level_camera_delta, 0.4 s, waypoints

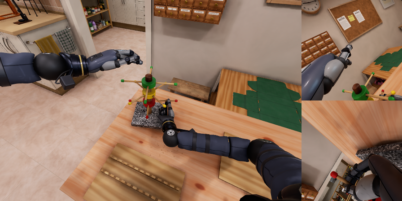R 96 526 481, 1 -41 91, -7 91 41, 3, tips 14 37 125, 23 55 126, 6 56 126, -10 43 56, -22 42 51. L -78 277 385, 59 77 23, -64 63 -45, 0, tips 56 -104 75, 21 -106 124, 4 -106 126, -12 -107 122, -32 -102 104. Base. Head -10 47. Camera 643, 0 73 68, 100 0 0

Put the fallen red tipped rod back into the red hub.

R482498485501511492497t502512495i499493498m499494498r500500500l500500500 L499500501t500500500i499500500m500499500r500500500l499499499 B500500500
